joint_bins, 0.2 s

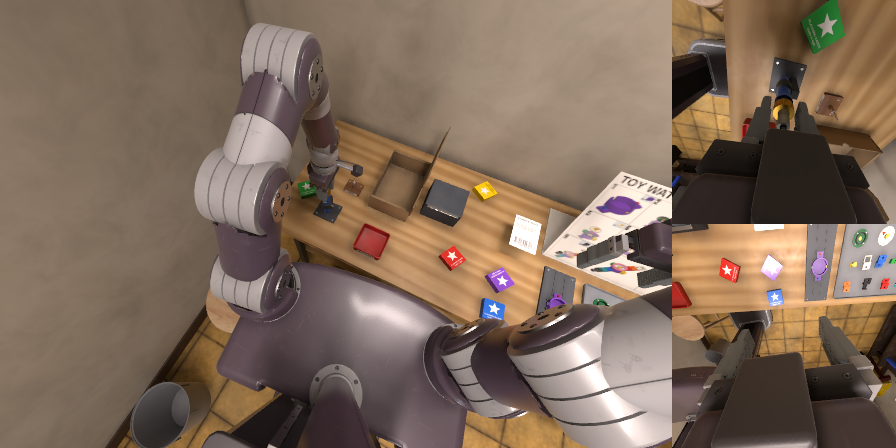R joints 42 1 17 106 0 56 -42, 307 -409 1152, 0 0 -100, 0 -100 0, 94. L joints 2 26 29 105 -1 19 85, 403 205 938, 0 1 -100, 100 -7 0, 36. Torso joints 779. Base. Head 20 64. Camera -1 21 1634, 40 15 -90, 35 -94 0

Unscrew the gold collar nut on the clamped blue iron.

128 128 128 128 128 128 128 255 128 127 128 129 129 127 36 97 128 128 128 128 128 128
